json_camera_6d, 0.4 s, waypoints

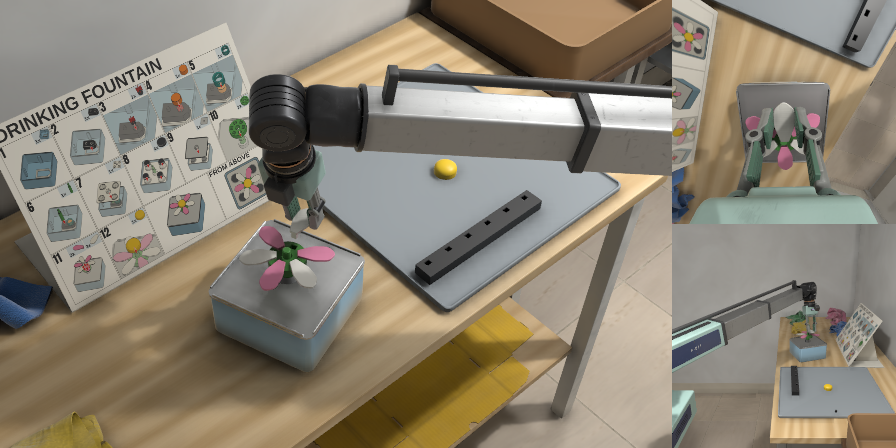R -46 -16 1301, 11 52 85, 89 33 -32, 26. Base. Camera 1109, 0 -69 -72
{"arm": {"position": [-0.046, -0.016, 1.301], "rotation": [0.444, -0.789, 0.425, 0.889, 0.330, -0.317], "gripper": 0.026}, "base": [0.000, 0.000, 0.000]}

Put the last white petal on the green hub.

{"arm": {"position": [-0.047, -0.008, 1.309], "rotation": [0.470, -0.784, 0.406, 0.875, 0.354, -0.330], "gripper": 0.000}, "base": [0.000, 0.000, 0.000]}
